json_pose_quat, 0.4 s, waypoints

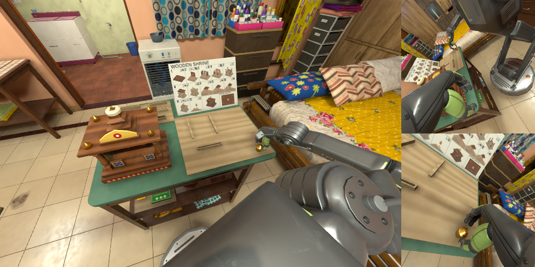R 264 -515 815, 0 0 -100, 84 -54 0, 38, tips 15 19 125, 24 72 125, 6 73 126, -10 40 66, -21 40 59. L 366 290 1040, -2 1 -100, 23 97 0, 33, tips 15 -23 124, 24 -71 125, 6 -71 126, -10 -40 66, -21 -39 60. Base. Head -34 48. Camera 85 -44 1351, 56 -37 -74, -56 -83 0
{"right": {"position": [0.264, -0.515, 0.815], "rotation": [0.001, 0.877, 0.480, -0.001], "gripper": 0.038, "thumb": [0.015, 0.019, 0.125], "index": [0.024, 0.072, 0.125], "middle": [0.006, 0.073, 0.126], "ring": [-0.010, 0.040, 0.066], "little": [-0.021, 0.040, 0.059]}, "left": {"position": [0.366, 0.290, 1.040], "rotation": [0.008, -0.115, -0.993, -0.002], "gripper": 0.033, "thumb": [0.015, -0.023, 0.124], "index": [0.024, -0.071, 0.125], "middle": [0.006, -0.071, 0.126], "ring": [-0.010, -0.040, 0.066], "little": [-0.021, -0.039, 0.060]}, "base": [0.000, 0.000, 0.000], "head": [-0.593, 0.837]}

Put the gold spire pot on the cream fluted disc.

{"right": {"position": [0.264, -0.515, 0.797], "rotation": [0.001, 0.877, 0.480, 0.000], "gripper": 0.011, "thumb": [0.016, 0.038, 0.121], "index": [0.023, 0.058, 0.124], "middle": [0.006, 0.059, 0.123], "ring": [-0.010, 0.040, 0.065]}, "left": {"position": [0.366, 0.291, 1.040], "rotation": [0.009, -0.115, -0.993, -0.002], "thumb": [0.016, -0.023, 0.124], "index": [0.024, -0.070, 0.126], "little": [-0.021, -0.039, 0.059]}, "head": [-0.590, 0.837]}
